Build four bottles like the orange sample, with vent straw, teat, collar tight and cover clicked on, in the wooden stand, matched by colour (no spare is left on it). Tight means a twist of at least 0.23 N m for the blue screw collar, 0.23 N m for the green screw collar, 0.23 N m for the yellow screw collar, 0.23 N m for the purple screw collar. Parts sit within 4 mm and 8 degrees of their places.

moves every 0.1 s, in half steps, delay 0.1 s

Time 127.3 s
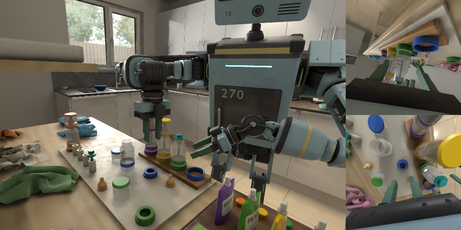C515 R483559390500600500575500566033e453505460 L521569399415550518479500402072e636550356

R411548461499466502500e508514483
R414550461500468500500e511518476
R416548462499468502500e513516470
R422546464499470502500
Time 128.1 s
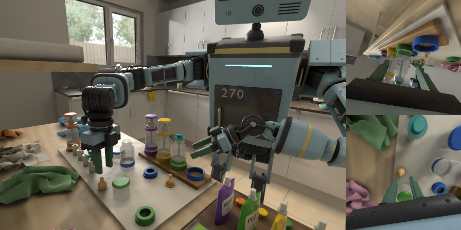C515 R448577375501600500539500592033e459511450 L521569399415550518479500402072e636550356

R498500499499498502500
R500500500
hold
R500508500500500500497
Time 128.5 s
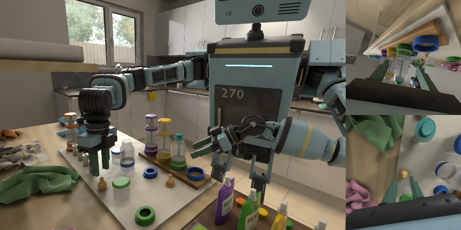C515 R447578374500600499537500593033e459512449 L521568399415550519479500402072e636550356

R502518501500500500496
R503530500
R503540500502502501500
R500542500
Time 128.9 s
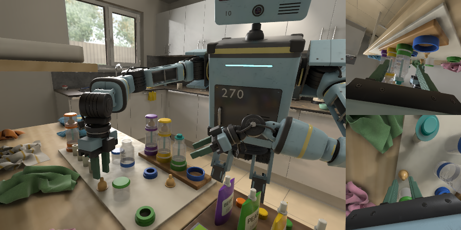C515 R447582374500600499537501593029e460513449 L521569399415550518479500402072e636550356

R501530498
R500520500500500500503
hold
R500504500500500500497
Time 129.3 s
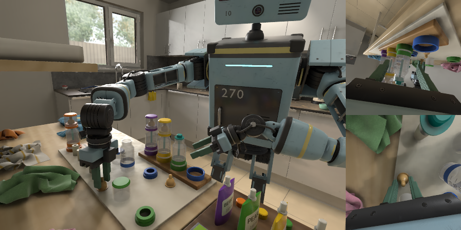C515 R448589374500600500537500593032e461517447 L521569399415550518479500402072e636550356

hold
R500502500
R500502500500500500496
hold
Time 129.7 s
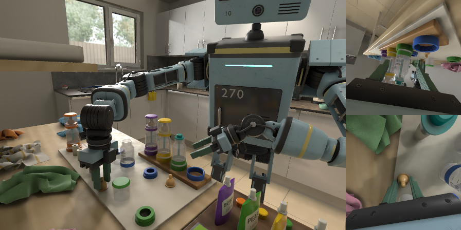C515 R448589374500600500537500593032e461517447 L521569399415550518479500402072e636550356

R500500500
hold
R500500500500500500497
hold
hold
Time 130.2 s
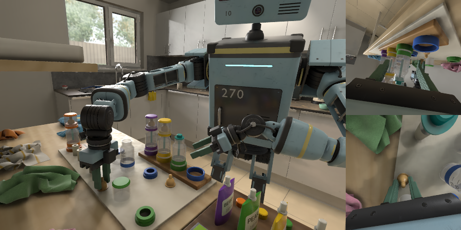C515 R448590374500600500537500593026e461517447 L521569399415550519479500402072e636550356

R502484501
R508466503500496500500
R526450513499490502500
R547444521500482500500e476468534
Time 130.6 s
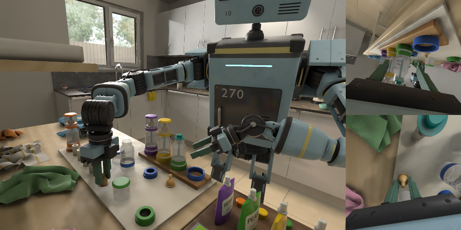C515 R449585375499600500535500594025e460516448 L521569399415550519479500402072e636550356

R562442528500476500500e477468536
R574444532500472500500e483472535
R578446533501472498500e487476530
R580450534501470498500e490480523
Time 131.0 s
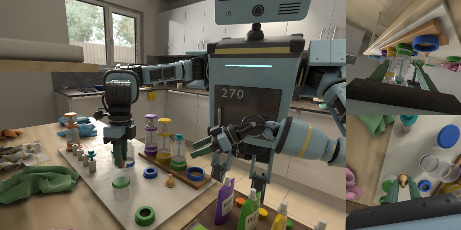C515 R463572381499600499517501598025e456509456 L521568399415550518479500402072e636550356

R580452537501470498500e491482518
R578448536501470498500e493478512
R580452534501470498500e496480505
R580448534501470498500
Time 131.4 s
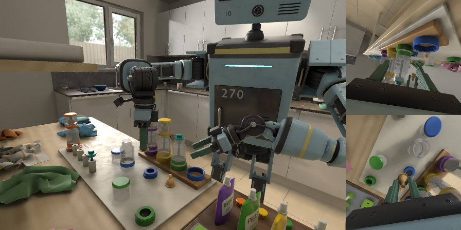C515 R480561389499600499495501600025e453505461 L521569399415550519479500402072e636550356

R580448534501470498500
R580454534503470500500
R577464535503470500500
R572478531500474500500
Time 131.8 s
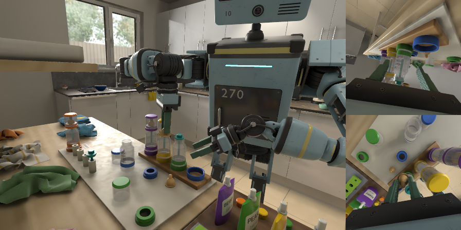C515 R497551397499600500472500596025e454501460 L521569399415550519479500402072e636550356

R556494523501480498500
R536502516501486498500
R517504508
R506502502
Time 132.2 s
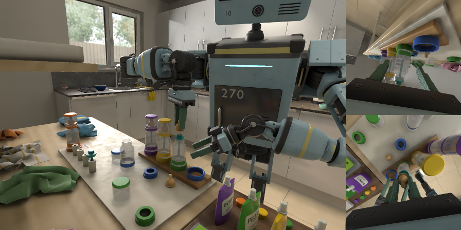C515 R508549402500600500460500591025e455500456 L521569399415550519479500402072e636550356

hold
hold
R497510500
R496520499
R497522500501498498500
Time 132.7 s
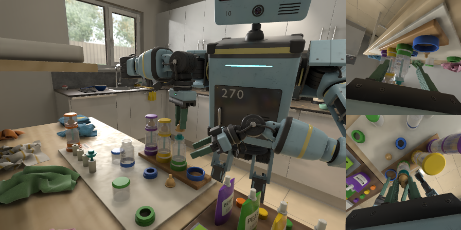C515 R508550402500600500460500592025e455500456 L521568399415550519479500402072e636550356

R500520500e500502503
R500520500500500500500
R500514500
R500512500
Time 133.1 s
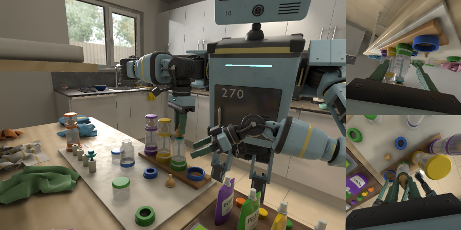C515 R508554402500600500459500591025e455502457 L521568399415550518479500402072e636550356

R498504499
R500500500
hold
hold
R500500500500500500510
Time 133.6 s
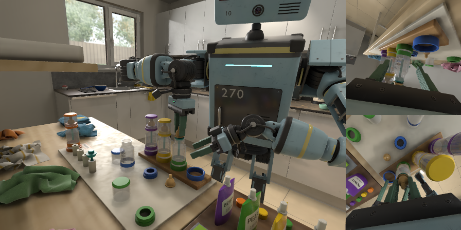C515 R508556402500600500459500591025e455502457 L521569399415550519479500402072e636550356

hold
hold
hold
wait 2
R500500500500500500505
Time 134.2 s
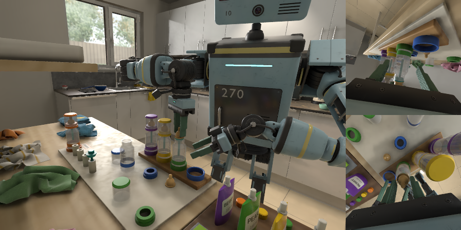C515 R508556402500600500459500591035e455502457 L521569399415550518479500402072e636550356

hold
R500496500
R500482500
R498464496500498500500
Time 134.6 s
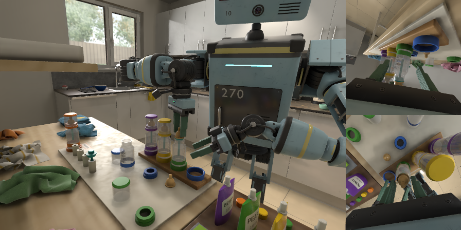C515 R508556402500600500459500591040e455502457 L521569399415550518479500402072e636550356

R492450484500494500500
R486450466500486500507
R478486444500476500500
R471526427500470500511
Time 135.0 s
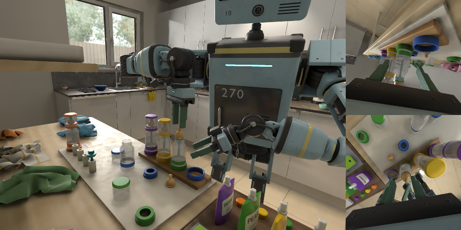C515 R506546398500600500454500589040e456498455 L521568399415550518479500402072e636550356

R468550421500468500500
R468558421499468502505
R468560424499470502500e522520459
R468562424499470502505
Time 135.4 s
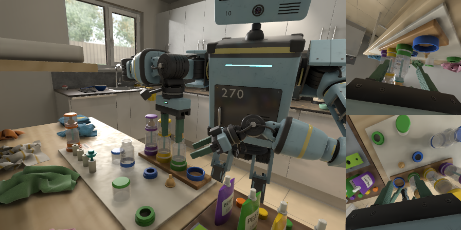C515 R500555381501600501435500576056e460503446 L521569399415550518479500402072e636550356

R468562424499468502500
R468562424497468500504
R468562424497468500500
R469562425499470502504
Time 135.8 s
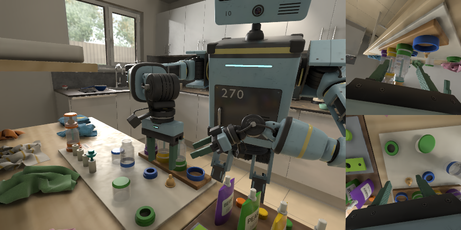C515 R493568365501600501419500558065e467508436 L521568399415550518479500402072e636550356

R471558429499472502500
R475552437499474502500
R481538452499480502500
R488524470497488500500
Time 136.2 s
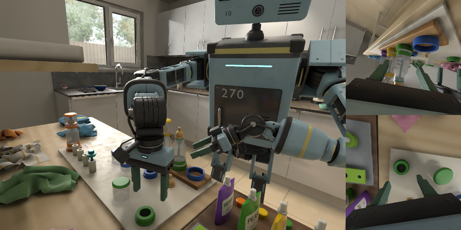C515 R486580350501600501408500539069e479514424 L521569399415550518479500402072e636550356

R493510487
R498504496499498502500
hold
hold
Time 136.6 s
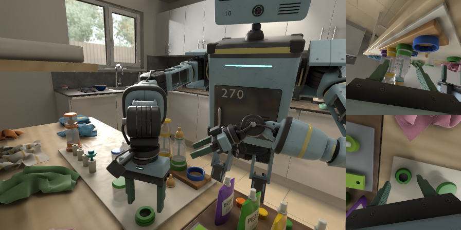C515 R485583346501600500406500534069e484515421 L521568399415550518479500402072e636550356

R497518500
R496536499
R498542499500502500500
R498532499499502502475
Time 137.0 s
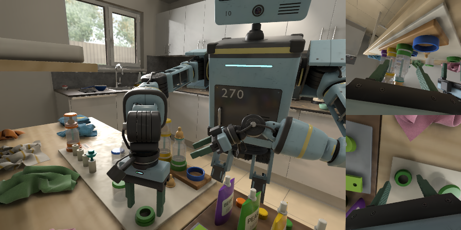C515 R485587346500600500406500534069e485517420 L521569399415550518479500402072e636550356

R500518500
R500508500
hold
hold
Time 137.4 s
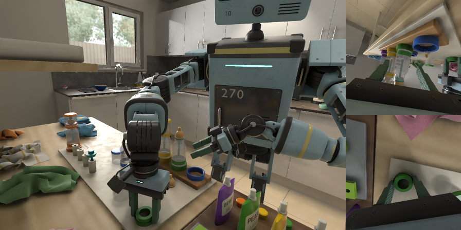C515 R484592345500600500406500535049e487520420 L521568399415550518479500402072e636550356

R500484503500498500495
R504466508500496500500e473476512
R510446526500490500500e453466527 L500500500502500501500
R518438545500484500500e441466543
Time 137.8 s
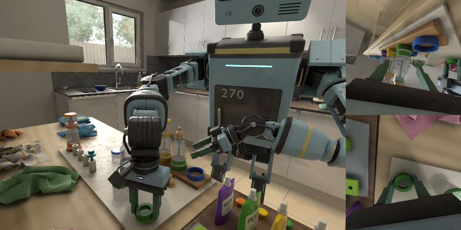C515 R485588346500600500406500533049e484517421 L521569399415550519479500402072e636550356

R523432558498476499500
R527436569501472498500 L498500503
R532434573503470500500 L483504505
R532434573503470500500 L465508509
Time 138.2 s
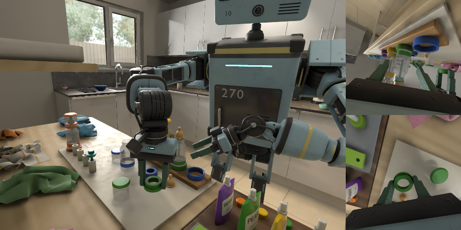C515 R490574358499600499402500517049e470510432 L521569399415549519479500402072e636550356

R529434573501470498500 L453518511
R529436573501470498500e467464545 L446526514
R530436572503470500500 L455526513
R532436573503470500500 L468520508500500500468
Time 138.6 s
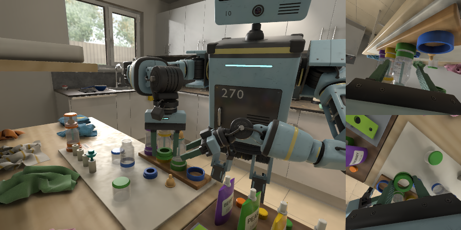C515 R496560374500600499400500495049e462503443 L511572401415549519478501402072e627553359

R533436574501470498500 L483512502
R532444576501470498500 L494502501
R531464575502468501500
R528486568502472501500e488488531
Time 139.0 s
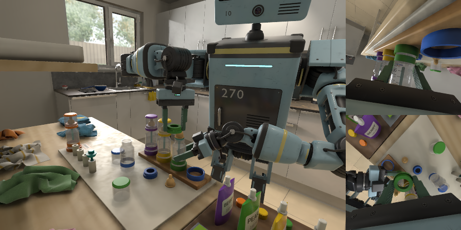C515 R503546391500600499404500472049e457497451 L506575402415549519478501402050e623554361

R520506546501480498500
R512516524501488498500 L500500500
R504516511
hold
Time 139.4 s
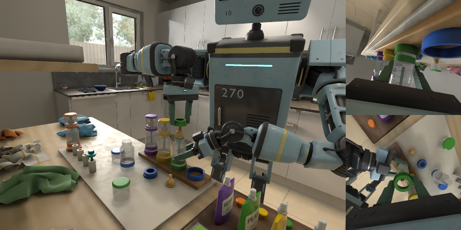C515 R508546401500600500410500457049e455497456 L506575402415549519479501402050e623553361

hold
hold
R500504500500494500500
R500510500500486500500
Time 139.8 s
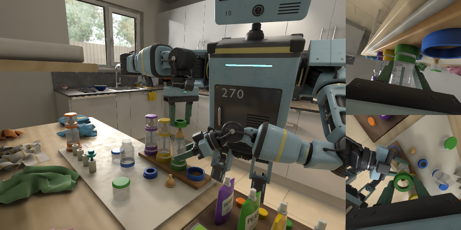C515 R508547402500600500410500457049e455497457 L506575402415549519478501402050e623554361

R502522501500480500500
R502534501500480500500
R500542503500488500500
R499546502
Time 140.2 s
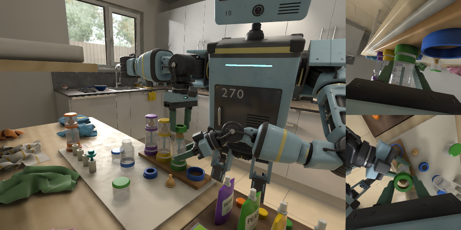C515 R508553402500600500417500445049e455500457 L506575402415549519478501402050e623554361

R500538500
R501528498500506500500
R501514498500544500500
R500504500500586500500e498502499
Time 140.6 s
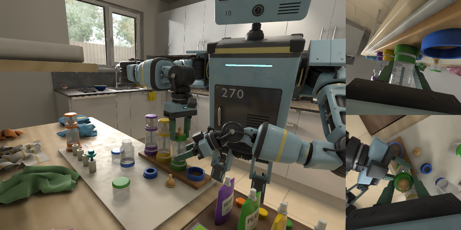C515 R508560402500600500414500449049e455504457 L506575402415549519479501402050e623553361

R500504500500604500500
R498504499501608498500
R498504499500608497500
R500504500498608499500e500502503
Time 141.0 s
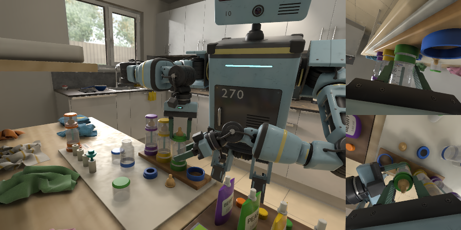C515 R508560402500600500403500524049e455505457 L506575402415550519479501402050e623554361

R500504500500608500500
R500504500501610498500
R498504499500610497500
R498504499498608499500e499504502
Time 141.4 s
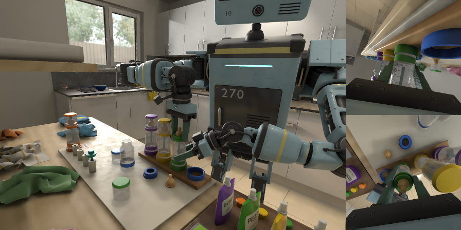C515 R508560402500600500451500587049e455506457 L506575402415550519479501402050e623554361

R498504499498608499500
R498504499498610499500 L500498500500500500500
R498504499498608499500
R498504499498608499500e502504501
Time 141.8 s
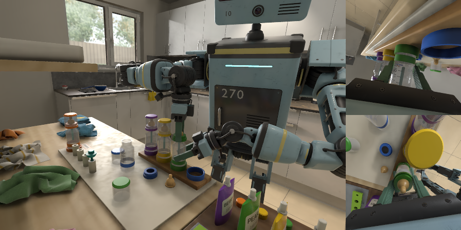C515 R508560402500600500530500596049e455507457 L506575402415550519478500402050e623554361

R500504500500608500500
R500504500500610500500
R500504500498608499500
R500504500498610499500e500506503
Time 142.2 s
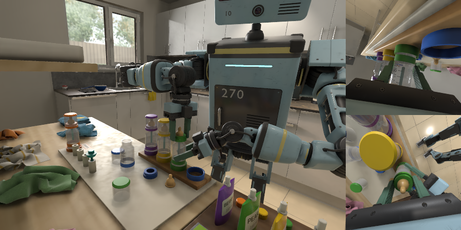C515 R508560402500600500590500544049e455508457 L506575402415550519478500402050e623554361

R500504500500610500500
R500504500501608498500
R500504500500608497500
R500504500498608499500e500504500
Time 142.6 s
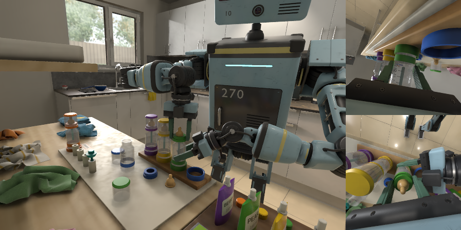C515 R508560402500600500594500465049e455510457 L506575402415550519478501402050e623554361

R500504500500608500500
R500504500501608498500
R500504500500608497500
R500504500498608499500e500508503
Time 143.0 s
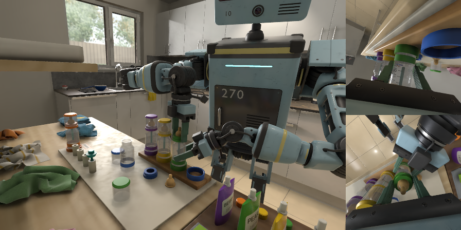C515 R508561402500600501539501408049e456512457 L506575402415550519478501402050e623554361

R500504500498608499500
R501504498498602499500
R501504498498564499500
R500504500498524499500
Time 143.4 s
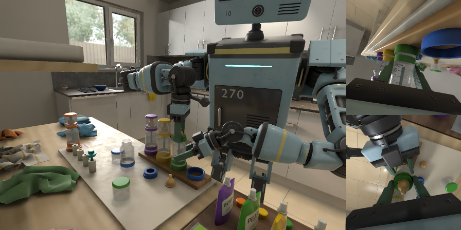C515 R508561402500600501466500406049e456513457 L506575402415550519478500402050e623554361

hold
hold
R500502500500500500511
R500500500500492500500
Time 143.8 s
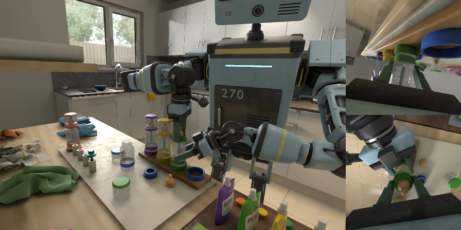C515 R508561402500600500462500408049e456514457 L506575402415550519478500402050e623554361

R500500500500456500500e499490502
R500500500499416502500
R498500499499398502500
R500500500500392500500
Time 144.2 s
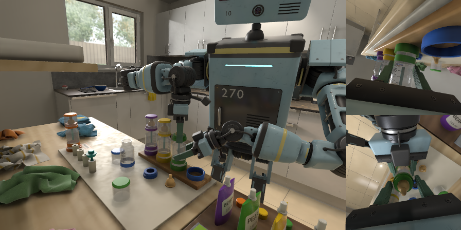C515 R508561402499600500504500400060e456512457 L506575402415550519478501402050e623553361

R500498500500394500500
R500500500500394500500e498488499
R500500500499392502500
R500500500499392502500
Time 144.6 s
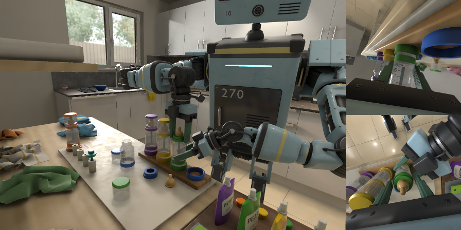C515 R508561402500600500575500434060e455511457 L506575402415550519478501402050e623554361

R500500500502394501500
R500500500502394501500
R501500498499392502500e498488499
R500500500499392502500
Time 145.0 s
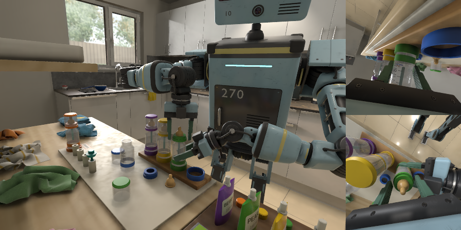C515 R508561402500600500600500509060e455510457 L506575402415550519479501402050e623554361

R500500500502394501500
R500500500502394501500 L500500500
R500500500500394500500
R500500500499392502500e499490502
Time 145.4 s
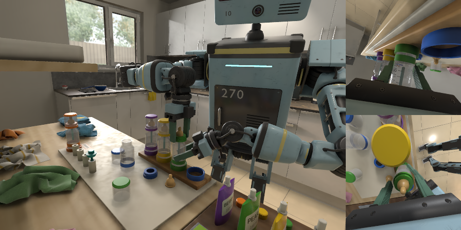C515 R508561402500600500562500578060e455508457 L506575402415550519479501402050e623554361

R500500500499392502500
R500500500500394500500
R500500500500394500500
R500500500499392502500
